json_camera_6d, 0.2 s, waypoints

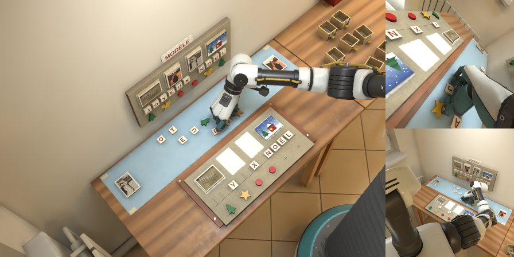R 122 -23 1479, 11 44 89, -61 73 -29, 24, tips 16 20 106, 16 75 108, 7 44 74, -9 40 66, -21 39 59. Base. Camera 1298, -8 -47 -88
{"arm": {"position": [0.122, -0.023, 1.479], "rotation": [0.781, 0.516, -0.351, -0.614, 0.734, -0.290], "gripper": 0.024, "thumb": [0.016, 0.020, 0.106], "index": [0.016, 0.075, 0.108], "middle": [0.007, 0.044, 0.074], "ring": [-0.009, 0.040, 0.066], "little": [-0.021, 0.039, 0.059]}, "base": [0.000, 0.000, 0.000]}

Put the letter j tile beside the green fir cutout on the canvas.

{"arm": {"position": [0.123, -0.022, 1.480], "rotation": [0.776, 0.521, -0.355, -0.621, 0.729, -0.287], "gripper": 0.018, "thumb": [0.017, 0.024, 0.107], "index": [0.017, 0.070, 0.108], "middle": [0.007, 0.044, 0.074], "ring": [-0.009, 0.040, 0.066], "little": [-0.021, 0.039, 0.060]}, "base": [0.000, 0.000, 0.000]}
